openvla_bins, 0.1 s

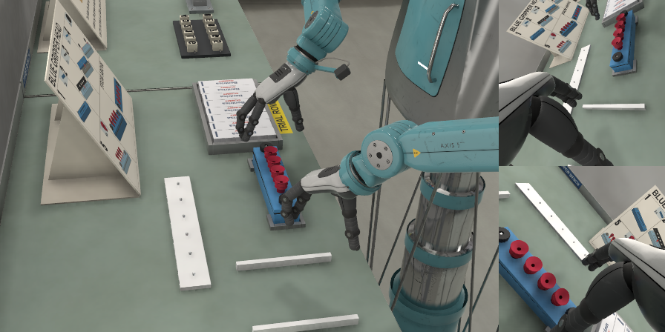R 46 -71 1390, -3 84 54, -94 17 -31, 96, tips 15 -12 123, 21 106 124, 4 106 125. L 115 98 1099, -3 84 54, 79 35 -50, 96, tips 15 12 123, 21 -105 125, 4 -101 126. Base. Camera 805, 3 -84 -54

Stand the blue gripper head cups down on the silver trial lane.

128 126 127 128 128 128 254 128 128 128 128 128 128 128 128 128 128 128 128 128 128 128 255 128 128 128 128 128 128 128 128 128 128 128 128
